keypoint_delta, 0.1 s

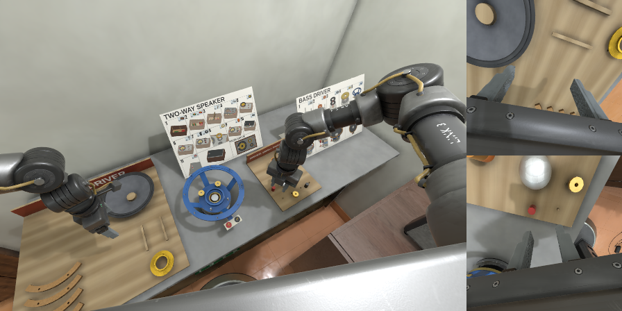R 177 664 366, 0 100 0, 84 0 -54, 36. L -402 632 215, 0 100 0, 55 0 -83, 88. Base. Camera 764, 0 79 61, 100 0 0

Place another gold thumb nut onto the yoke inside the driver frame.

R528512501495500491505500509 L500500500499500500499500500 B500500500
